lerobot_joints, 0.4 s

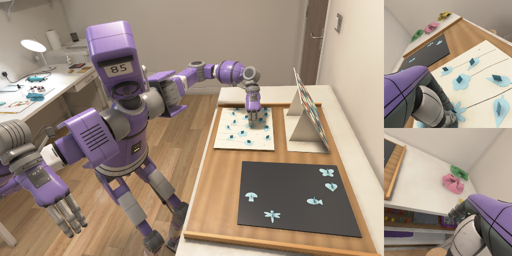R joints -32 77 114 132 101 -99 31, 316 -367 1117, 0 0 -100, 100 0 0, 96, tips 15 -12 123, 21 106 124, 4 106 125, -13 107 122. L joints 135 113 -102 106 122 -73 -63, 326 445 918, 3 -7 -100, -61 79 -7, 0, tips 15 -38 125, 16 -54 126, 7 -44 65, -11 -42 58. Torso joints 363. Camera 850 -427 1587, -61 57 -55, 74 66 -13
{"right_j1.pos": -31.9, "right_j2.pos": 77.3, "right_j3.pos": 113.7, "right_j4.pos": 132.1, "right_j5.pos": 101.0, "right_j6.pos": -98.7, "right_j7.pos": 30.7, "right_grip.pos": 100, "right_thumb_x.pos": 14.9, "right_thumb_y.pos": -12.0, "right_thumb_z.pos": 123.1, "right_index_x.pos": 21.1, "right_index_y.pos": 105.6, "right_index_z.pos": 124.2, "right_middle_x.pos": 3.9, "right_middle_y.pos": 106.3, "right_middle_z.pos": 125.3, "right_ring_x.pos": -12.6, "right_ring_y.pos": 106.7, "right_ring_z.pos": 121.6, "left_j1.pos": 135.3, "left_j2.pos": 113.1, "left_j3.pos": -102.3, "left_j4.pos": 106.4, "left_j5.pos": 121.8, "left_j6.pos": -72.6, "left_j7.pos": -63.5, "left_grip.pos": 0, "left_thumb_x.pos": 14.7, "left_thumb_y.pos": -37.7, "left_thumb_z.pos": 124.7, "left_index_x.pos": 16.3, "left_index_y.pos": -54.5, "left_index_z.pos": 125.7, "left_middle_x.pos": 6.8, "left_middle_y.pos": -44.2, "left_middle_z.pos": 65.4, "left_ring_x.pos": -10.6, "left_ring_y.pos": -42.1, "left_ring_z.pos": 57.9, "t1.pos": 362.7}

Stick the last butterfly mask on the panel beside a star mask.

{"right_j1.pos": -32.1, "right_j2.pos": 77.0, "right_j3.pos": 113.3, "right_j4.pos": 132.4, "right_j5.pos": 100.8, "right_j6.pos": -98.2, "right_j7.pos": 30.6, "right_grip.pos": 100, "right_thumb_x.pos": 14.9, "right_thumb_y.pos": -12.0, "right_thumb_z.pos": 123.1, "right_index_x.pos": 21.1, "right_index_y.pos": 105.6, "right_index_z.pos": 124.2, "right_middle_x.pos": 3.9, "right_middle_y.pos": 106.3, "right_middle_z.pos": 125.3, "right_ring_x.pos": -12.6, "right_ring_y.pos": 106.7, "right_ring_z.pos": 121.6, "left_j1.pos": 138.8, "left_j2.pos": 113.2, "left_j3.pos": -101.3, "left_j4.pos": 106.6, "left_j5.pos": 120.9, "left_j6.pos": -76.0, "left_j7.pos": -60.5, "left_grip.pos": 9, "left_thumb_x.pos": 14.7, "left_thumb_y.pos": -30.1, "left_thumb_z.pos": 124.7, "left_index_x.pos": 15.4, "left_index_y.pos": -62.2, "left_index_z.pos": 125.7, "left_middle_x.pos": 6.8, "left_middle_y.pos": -44.7, "left_middle_z.pos": 69.7, "left_ring_x.pos": -10.1, "left_ring_y.pos": -40.5, "left_ring_z.pos": 64.7, "t1.pos": 365.3}
